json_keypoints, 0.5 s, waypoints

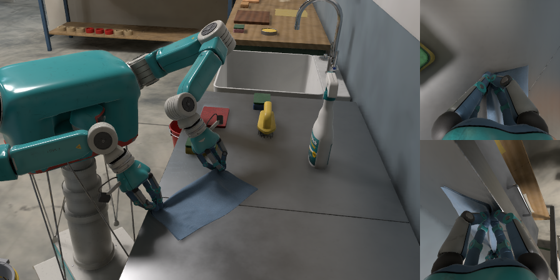R 577 5 17, 43 37 -82, -78 61 -13, 3, tips 0 -9 122, 7 0 123, 0 8 127, -6 0 126. L 539 246 17, 42 37 -83, 45 71 54, 0, tips 0 2 123, 4 0 127, 0 -8 122, -7 0 122. Camera 1265 -362 653, -68 53 -50, 60 80 2
{"right": {"points": [525.4, -39.4, 115.9, 585.7, -2.0, 18.4, 567.7, 12.1, 15.4], "thumb": [0.0, -9.0, 122.2], "index": [7.0, 0.0, 122.7], "middle": [0.0, 7.5, 127.0], "ring": [-6.3, 0.0, 126.1]}, "left": {"points": [488.0, 202.4, 116.3, 543.4, 253.3, 22.3, 534.4, 239.2, 11.4], "thumb": [0.0, 2.5, 123.0], "index": [4.3, 0.0, 127.1], "middle": [0.0, -7.7, 122.1], "ring": [-7.5, 0.0, 121.7]}}

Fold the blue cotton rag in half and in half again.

{"right": {"points": [523.4, -39.5, 119.0, 602.2, -16.6, 24.6, 547.0, 26.4, 15.4], "thumb": [0.0, -33.6, 123.2], "index": [33.7, 0.0, 122.7], "middle": [0.0, 34.1, 122.6], "ring": [-33.8, 0.0, 122.6]}, "left": {"points": [485.5, 201.8, 118.1, 552.3, 269.8, 37.8, 522.1, 222.2, 0.7], "thumb": [0.0, 33.0, 122.8], "index": [34.9, 0.0, 123.8], "middle": [0.0, -34.4, 122.7], "ring": [-34.1, 0.0, 123.3]}}
